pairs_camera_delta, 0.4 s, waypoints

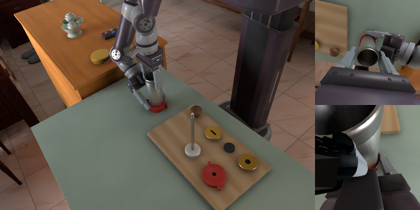R -9 -15 931, 59 81 2, -73 54 -41, 67. L -16 -88 850, 11 70 70, -57 -53 62, 64. Base. Camera 1452, -11 -70 -71

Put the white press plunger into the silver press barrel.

R: position x=+0 y=+0 z=+0 rotation rx=+0.0 ry=+0.0 rz=+0.1 grip=-9 | L: position x=-1 y=-10 z=-11 rotation rx=-0.1 ry=+0.2 rz=+0.3 | base forward=+0 left=+0 turn_left=+0.0
